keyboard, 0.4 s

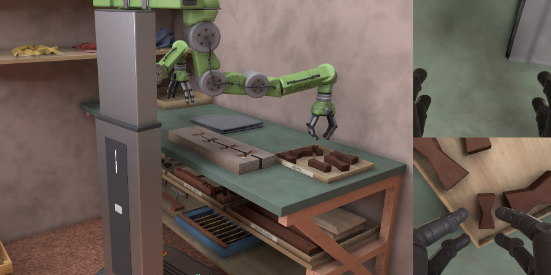R 481 518 1739, 0 100 0, -99 0 -11, 31, tips 18 -23 147, 18 23 147, -18 23 147, -18 -23 147. L -132 477 2253, 0 100 0, 71 0 -70, 126, tips 18 74 147, 18 -74 147, -18 -74 147, -18 74 147. Base. Camera 1425, 0 29 96, 100 -1 0

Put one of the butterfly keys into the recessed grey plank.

R> a6 f41 w2
